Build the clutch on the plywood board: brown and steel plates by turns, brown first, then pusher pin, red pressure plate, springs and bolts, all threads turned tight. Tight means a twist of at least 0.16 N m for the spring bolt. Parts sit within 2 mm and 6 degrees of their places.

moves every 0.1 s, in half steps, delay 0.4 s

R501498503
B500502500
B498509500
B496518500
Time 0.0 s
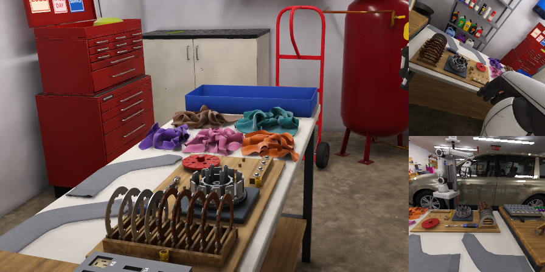C518 R612547459500600500422500563137t521485675i530648677m506649678r482650673l460647646e685478535

B494527500
B493534500
B492541500
B490548500
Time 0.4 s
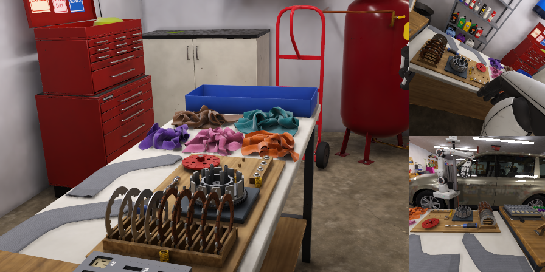C518 R611547457500600500422500563137t521485675i530648677m506649678r482650673l460647646e685478534

B489555500
B488560500
R499500502 B487564500
B486566500
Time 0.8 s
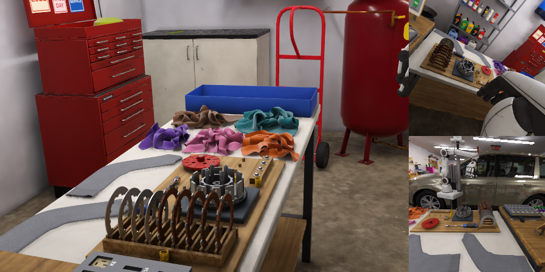C518 R602547439500600500422500563137t521485675i530648677m506649678r482650673l460647646e675478516

B486568500
B487568500
B487567500
B487564500
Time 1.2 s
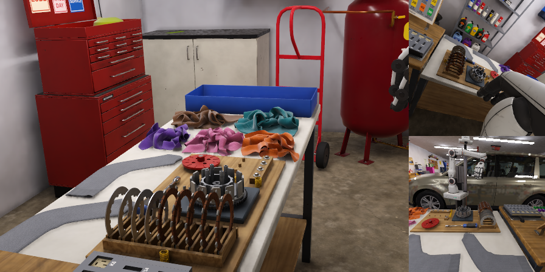C518 R589547414500600500422500563137t521485675i530648677m506649678r482650673l460647646e662478491

B487563500
B488557500
B489553500
B490547500
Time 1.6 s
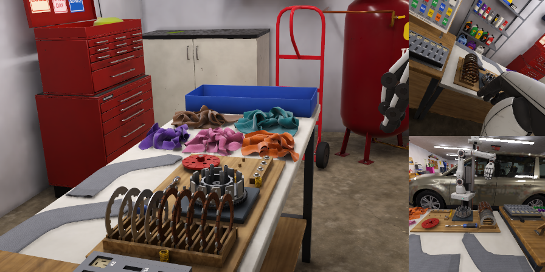C518 R577547391500600500422500563137t521485675i530648677m506649678r482650673l460647646e652478471

B492539500
B493532500
B495524500
B497515500
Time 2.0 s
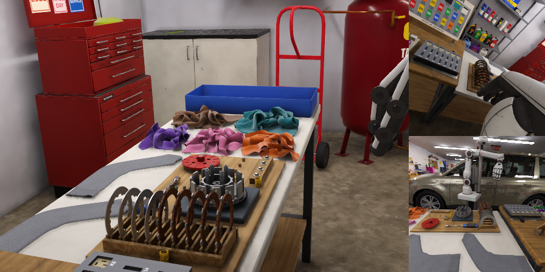C518 R564547366500600500422500563137t521485675i530648677m506649678r482650673l460647646e637478443

hold
hold
hold
hold
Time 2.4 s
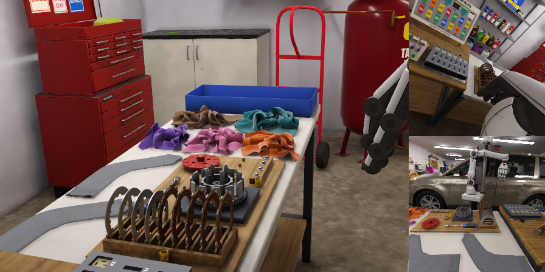C518 R559547357500600501422500563137t521485675i530648677m506649678r482650673l460647646e633478435

hold
Rm500499500
Ri498500500m500483501r500491501l500499501
Ri495500500m500438481r500454496l502475509
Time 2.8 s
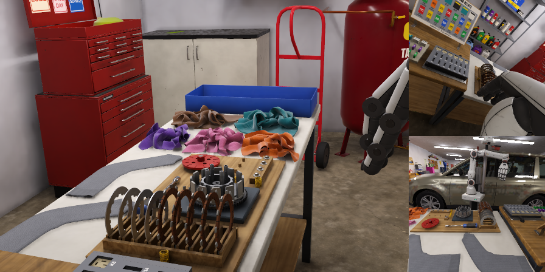C518 R559547356500600500422500563137t521485675i530648677m506649678r482650673l460647646e632478433

Ri493500499m502420447r502415462l507431500
Ri494500499m503441437r503426433l510413463
Rm502478456r502463432l506443435
Rm501495483l502482444
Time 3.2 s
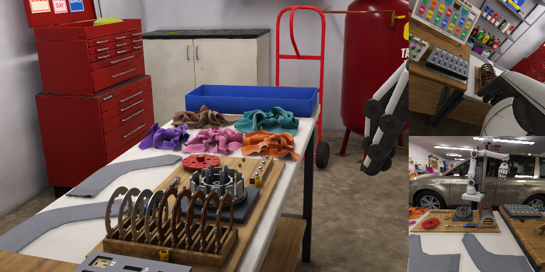C518 R559547356500600500422500563129t521485675i527648677m505620676r482631674l461639650e632478433

Rm501499491r501499488l500501475
Rr501500497l501500497
Rr501500498l501500497
Ri500498501r500500498
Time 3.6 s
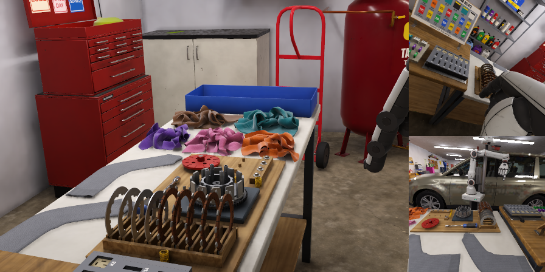C518 R559547356500600500422500563100t521484675i522648676m508562612r485557598l469554593e632478433

R497500507t500506501i500487502
R491502514t500511502i500481502
R486504520501498498500t500512501
R481508526503498499500t500512500i500489500
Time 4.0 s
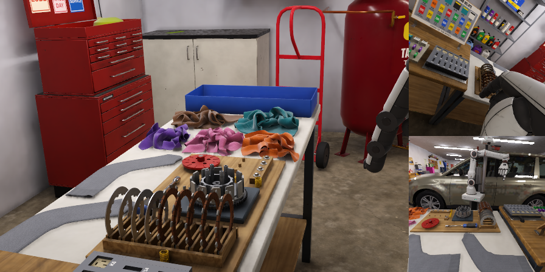C518 R559547356500600500422500563099t521484675i522648676m509561606r486557594l470555585e632478433

R474512532503498499500t500510500i500488500
R466514539503496499500t500511500i500488500
R459514547503496499500t500511500i500489500
R457516552504496500500t500510500i500488500
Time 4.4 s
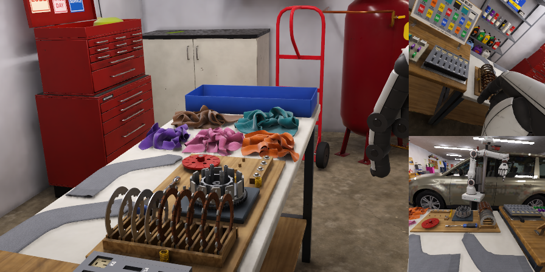C518 R557548359501600501422500562078t522497677i522629678m509561606r486557594l470555585e633478434

R455518556504496500500t500510500i500488500
R453520555504496500500t500510500i500488500
R453518555504496502500t500510500i500488500
R453518555504496502500t500510500i500488500
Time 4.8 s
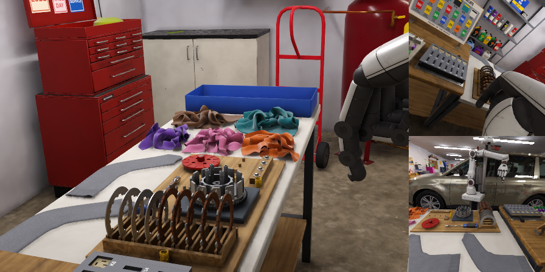C518 R549552368502600503420500560056t522511677i522614678m509561606r486557594l470555585e633478437

R452518557504496500500t500511500i500487500
R451520554504496500500t500511500i501487500
R451520554504496500500t500512500i500493500
R452520557504496500500t499512500i500494500
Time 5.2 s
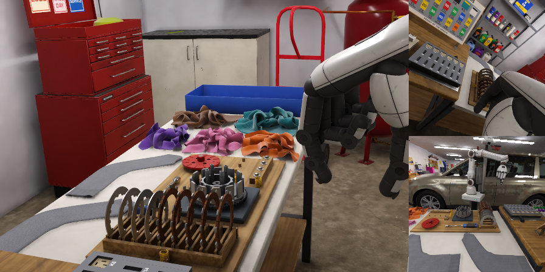C518 R537557382503600506418499557033t522525677i522596678m509561606r486557594l470555585e635478439

R452518557505496503500t499512500
R453518555505496503500t500512500
R454518553504496500500t501504498i501494498m500500499r500500499
R451520554504496500500t501512496i502486495m500500496r500501496l501501497
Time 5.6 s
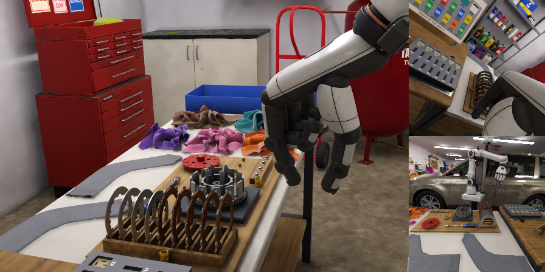C518 R528561392505599509416500554015t522537677i522585679m509561606r486557594l470555585e634478438

R451520554505494503500t500501500i500499500m500501500r500501500l500501500
R453520555505494503500t500508499i500496499m500500499r500500499l500500499
R454518553504496500500t501514496i502489496m500500496r500501497l500501497
R452518552504496500500t500498501i499505501m500500501r500500501l501500501
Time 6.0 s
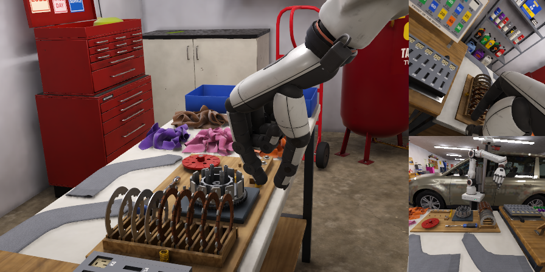C518 R518565404507599512414499552000t522549676i523578677m509561605r486557593l470555585e631478437

R451520554505496503500i499508502
R453520555505496503500l500500502
R453518555504496502500l500500501
R453518555504496500500
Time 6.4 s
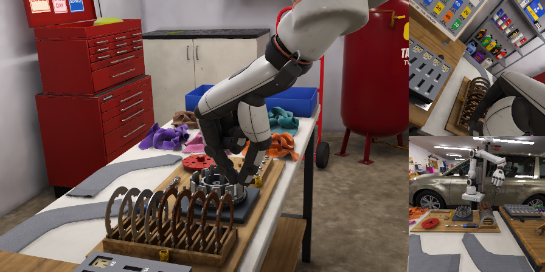C518 R506571418508598516412499548000t522556675i524574676m509562602r486558590l470556582e625479435

R453520555504496500500
R454522553506494501500
R454520553
R454520553504496502500
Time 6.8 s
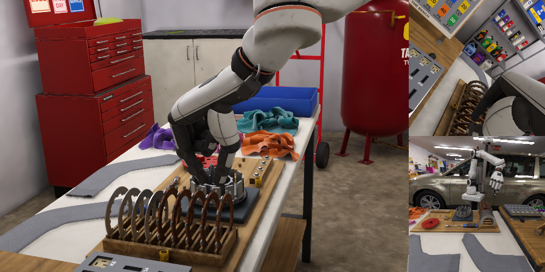C518 R497575428508598518411499545000t522552676i523581678m509562605r486557593l470556585e620480434

R455520551504494502500
R459520547504496502500
R467516540504496502500
R474512532504496502500
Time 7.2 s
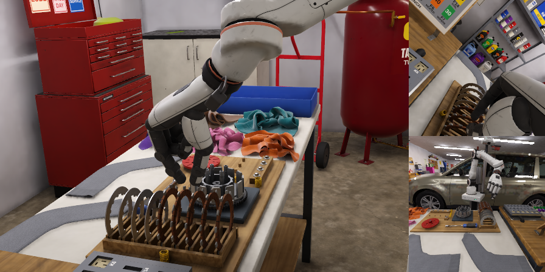C518 R485580442509597522409499542000t522552676i523581678m509562605r486557593l470556585e608482435

R480508523504498502500
R485506517
R492502512
R497500505
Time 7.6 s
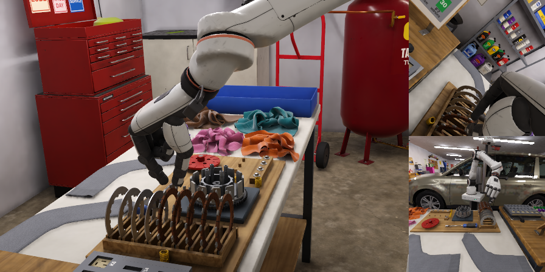C518 R478584450509597524408499539000t522552676i523581678m509562605r486557593l470556585e603484436

R502498501502498501500
hold
hold
R502500501
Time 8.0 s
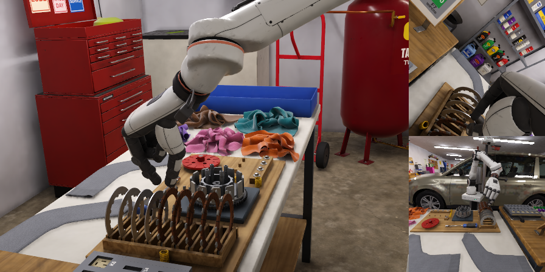C518 R475586454508597525408498539000t522552676i523581678m509562605r486557593l470556585e599486437

R502504501
R504512502499500502500
R504518502
R504520502
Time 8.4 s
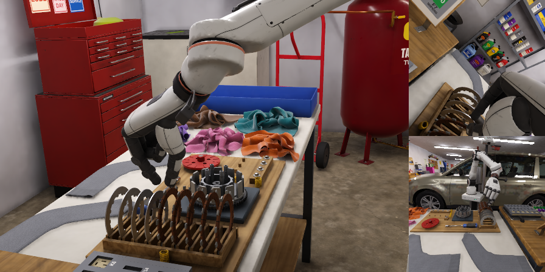C518 R475586454508596526407498538000t522552676i523581678m509562605r486557593l470556585e599486436

R504518502
R504514502
R502510501
hold
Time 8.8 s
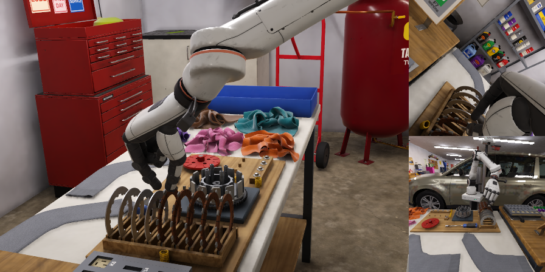C518 R475590454508596525407497538000t522552676i523581678m509562605r486557593l470556585e598486437

hold
hold
hold
hold
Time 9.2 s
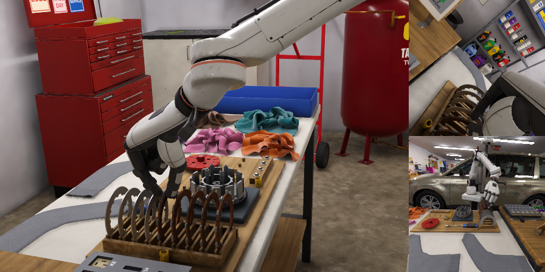C518 R475592454508596525407497538000t522552676i523581678m509562605r486557593l470556585e597487436

R504498500
R506496501
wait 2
Rt500501500
Rt500505500i500496500
hold
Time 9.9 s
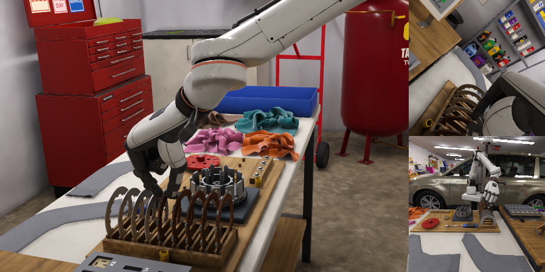C518 R475592454507596525407497538000t522552676i523581678m509562605r486557593l470556585e598486437

R502500501t500505500i501495500
Rt500504500i501495500
Rt500504498i501495498l500500499
Rt501510496i502489495m500500496r500500496l500500497
R502502501t502517493i503483492m500499495l501500496
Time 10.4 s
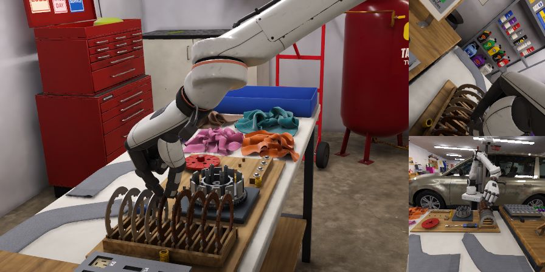C518 R475592454508596525407497538000t522556677i523578678m509562605r486557593l470556585e598487437

Rt502518493r500500496l501501496
Rt502517494m500500495r500500496l501501496
Rm500500495r500500496
R504492502499502502500m500500496r500501496l501501497
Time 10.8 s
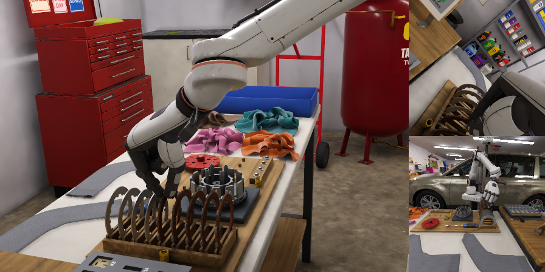C518 R475592454508596525407497538000t522557676i524576678m509562603r486557591l469556583e597487437

R504484502m500500496r500501496l500501497
R504464502m500500496r499501496l500501497
R503442504m500500496r499501496l500501497
R505422518496504498500m500501496l500501497
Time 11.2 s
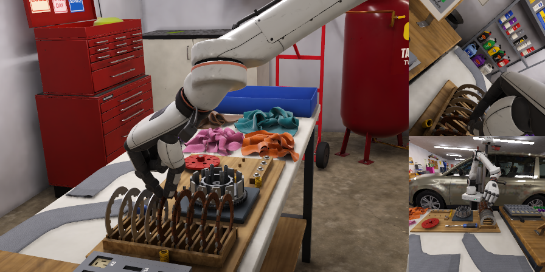C518 R475592454507597525408497538000t522558676i524576677m509561596r486558586l470557578e598487437

R509408536488510497500
R513410564477522493500m500502498r500502499
R519428589464538487500
R521458599452546484500
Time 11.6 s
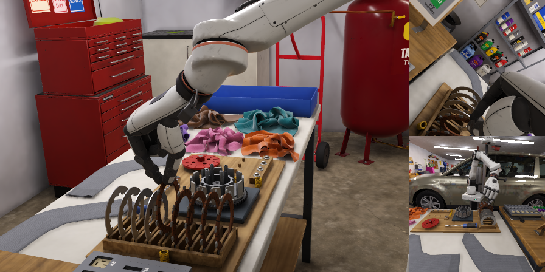C518 R475583455507597525408497539000t522558676i524576677m509562592r486559581l469559574e600485437

R523494595448550484500
R525520595448550484500
R531532593449550482500
R537536589451550483500
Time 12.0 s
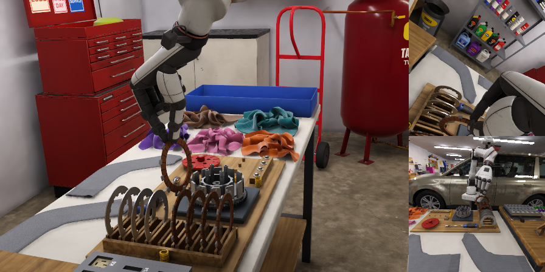C518 R479567469516599502419512557000t522558676i524576677m509564589r486560580l469559573e602485441

R540540586451552483500
R546544584450552484500
R550550580450552484500
R554550573450550484500
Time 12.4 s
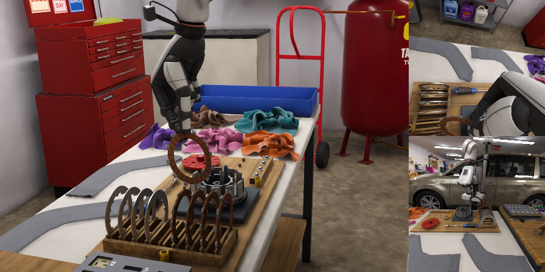C518 R485571486519588457447546571000t521558676i524576677m509564589r486560580l469559572e592491454

R557554570448550484500
R558552559451548483500
R557552552452548484500
R548542539461538488500t503516494i502484494r499501499
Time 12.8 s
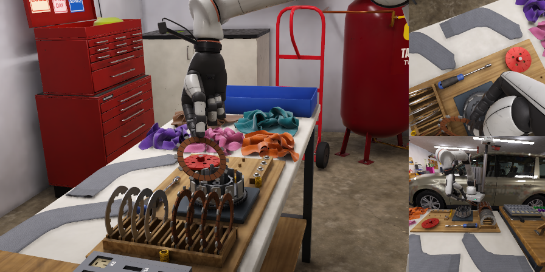C518 R494580502503563422482577561000t521558676i524576677m509564589r486560580l469559573e588499471

R535528524475524492500
R520512510487512496500
hold
R501500498501500498500
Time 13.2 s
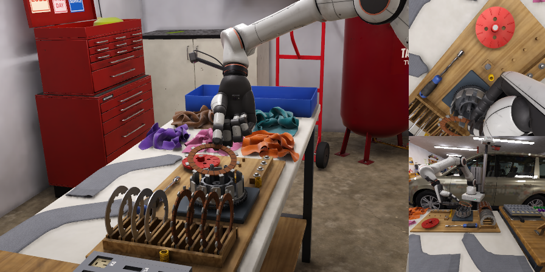C518 R506591515473529408510596527000t521558676i524576677m509564589r486561580l469559572e590509489

hold
hold
R502502501
R502508501503500499500
